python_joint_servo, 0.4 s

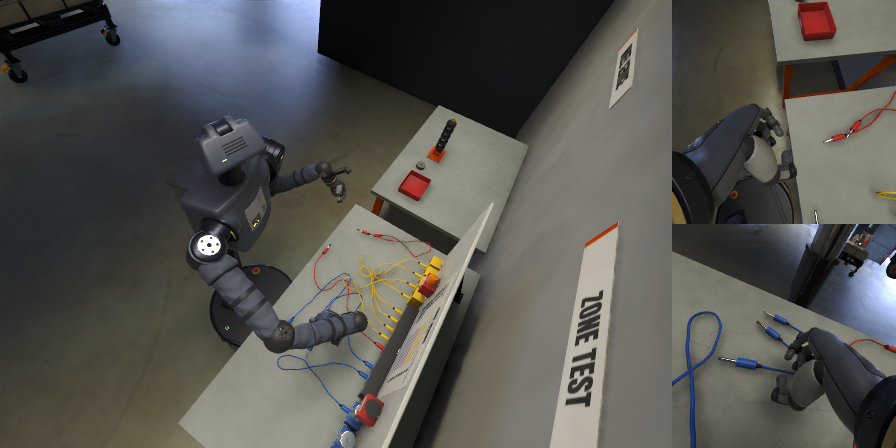R joints 68 27 -99 64 105 -96 -117, 451 -219 28, -10 -27 -96, -93 36 0, 14, tips 17 26 106, 17 68 108, 6 43 74, -10 40 66, -22 39 59. L joints -15 13 28 138 16 -103 86, 364 374 138, 44 -42 -79, -9 -90 43, 14, tips 17 -27 107, 17 -67 108, 6 -44 74, -10 -40 66, -21 -39 59. Torso joints 814. Base. Camera 482 -579 1311, -8 57 -82, 95 29 11
right.servo_j([1.187, 0.473, -1.735, 1.111, 1.835, -1.675, -2.044])
right.gripper.move(0.014)
right.move_thumb(0.017, 0.026, 0.106)
right.move_index(0.017, 0.068, 0.108)
right.move_middle(0.006, 0.043, 0.074)
right.move_ring(-0.010, 0.040, 0.066)
right.move_little(-0.022, 0.039, 0.059)
left.servo_j([-0.253, 0.231, 0.490, 2.414, 0.281, -1.790, 1.508])
left.gripper.move(0.014)
left.move_thumb(0.017, -0.027, 0.107)
left.move_index(0.017, -0.067, 0.108)
left.move_middle(0.006, -0.044, 0.074)
left.move_ring(-0.010, -0.040, 0.066)
left.move_little(-0.021, -0.039, 0.059)
torso.move(0.814)
base.move(0.000, 0.000, 0.000)

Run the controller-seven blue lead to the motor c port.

right.servo_j([1.238, 0.469, -1.822, 1.106, 1.803, -1.758, -2.090])
right.gripper.move(0.015)
right.move_thumb(0.017, 0.027, 0.106)
right.move_little(-0.021, 0.039, 0.059)
left.servo_j([-0.252, 0.232, 0.491, 2.415, 0.282, -1.793, 1.508])
left.move_thumb(0.017, -0.026, 0.106)
